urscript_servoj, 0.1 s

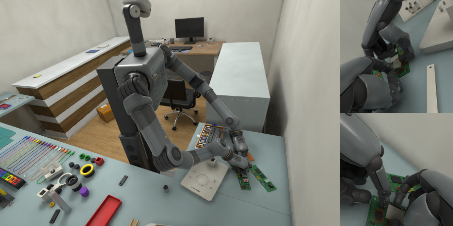R joints 30 39 -79 82 -11 -52 105, 546 -137 4, 13 0 -99, 98 -16 13, 11, tips 17 28 107, 26 66 109, 6 44 75, -13 40 66. L joints 41 20 -68 61 96 -24 -56, 545 -46 -6, 7 -22 -97, -31 92 -23, 0, tips 35 -77 94, 30 -110 121, 6 -40 64, -13 -37 59. Torso joints 791. Base. Camera 386 -788 877, -24 78 -58, 97 20 -12
servoj([0.5258, 0.6737, -1.3874, 1.4262, -0.1919, -0.9093, 1.8357]) # right
rq_move(227) # right
set_thumb([0.017, 0.028, 0.107]) # right
set_index([0.026, 0.066, 0.109]) # right
set_middle([0.006, 0.044, 0.075]) # right
set_ring([-0.013, 0.040, 0.066]) # right
servoj([0.7181, 0.3543, -1.1942, 1.0661, 1.6668, -0.4237, -0.9759]) # left
rq_move(255) # left
set_thumb([0.035, -0.077, 0.094]) # left
set_index([0.030, -0.110, 0.121]) # left
set_middle([0.006, -0.040, 0.064]) # left
set_ring([-0.013, -0.037, 0.059]) # left
set_torso([0.791])
set_base([0.000, 0.000, 0.0000])

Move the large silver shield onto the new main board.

servoj([0.5309, 0.6707, -1.3865, 1.4163, -0.1825, -0.9021, 1.8307]) # right
rq_move(232) # right
set_thumb([0.017, 0.030, 0.107]) # right
set_index([0.026, 0.063, 0.109]) # right
set_middle([0.006, 0.044, 0.074]) # right
servoj([0.7451, 0.3094, -1.2473, 0.9794, 1.6244, -0.4342, -0.9228]) # left
set_index([0.027, -0.078, 0.126]) # left
set_ring([-0.013, -0.037, 0.060]) # left
set_torso([0.790])
set_base([0.000, 0.000, 0.0003])
